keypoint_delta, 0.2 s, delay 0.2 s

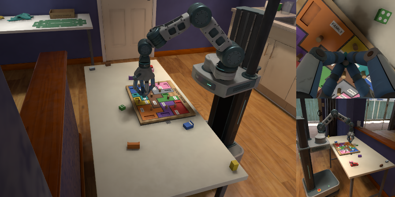R -6 631 1000, 0 100 0, -29 0 96, 14, tips 0 -16 156, 16 0 157, 0 17 157, -16 0 157. Base. Camera 729, 1 56 83, 100 -3 0

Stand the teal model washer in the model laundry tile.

R455517580495499513503499486t500507496i484500492m500487493r516500492 B500500500
